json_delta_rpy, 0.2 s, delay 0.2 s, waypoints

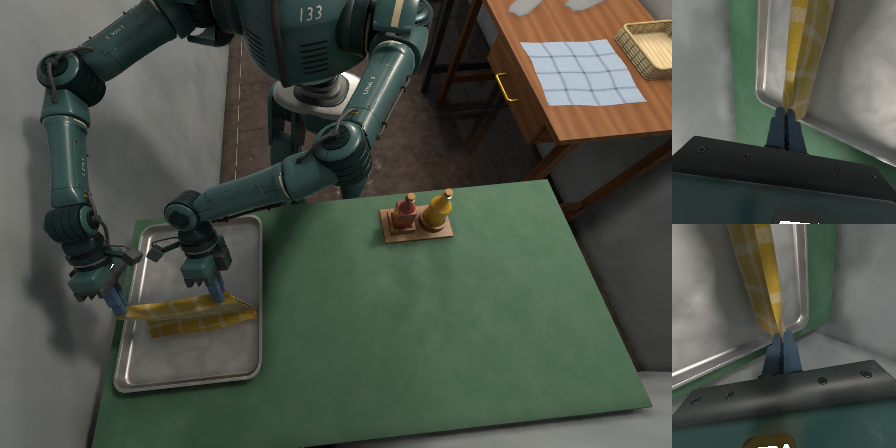R 689 -212 139, 54 22 -81, 71 39 58, 2. L 604 -20 137, 52 22 -82, -79 -24 -57, 2. Base. Camera 660 277 796, -40 -14 -91, -28 96 -2

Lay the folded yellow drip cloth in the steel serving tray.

{"right": {"position": {"x": -49.2, "y": -20.5, "z": -49.3}, "rotation": {"roll": -1.6, "pitch": 4.7, "yaw": -0.1}, "grip": 0.00}, "left": {"position": {"x": -49.5, "y": -21.2, "z": -48.5}, "rotation": {"roll": -1.6, "pitch": 4.5, "yaw": -0.1}, "grip": 0.00}, "base": {"forward": 0.0, "left": 0.2, "turn_left": 0.0}}
